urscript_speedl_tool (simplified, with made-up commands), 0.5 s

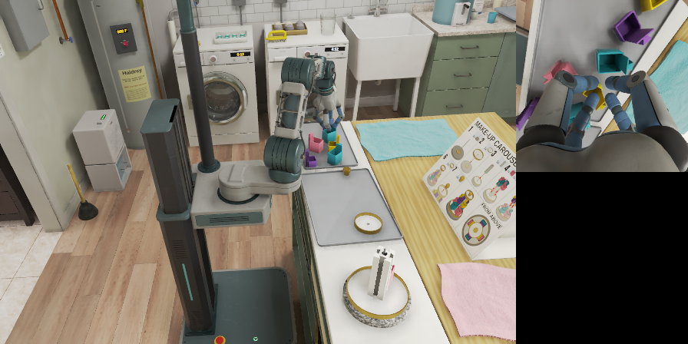R 260 853 1503, 15 99 8, 95 -12 -28, 22, tips 0 -21 158, 20 0 158, 0 20 157, -20 0 157. Base. Camera 961, -3 59 81, 100 5 0

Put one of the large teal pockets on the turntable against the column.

speedl(in_tool([0.016, -0.015, 0.012, -0.01, 0.00, -0.01]), a=5)
rq_move(220)
set_thumb([0.000, 0.000, 0.000])
set_index([0.000, 0.000, 0.000])
set_middle([0.000, 0.000, 0.000])
set_ring([0.000, 0.000, 0.000])
set_base([0.000, 0.000, 0.000])
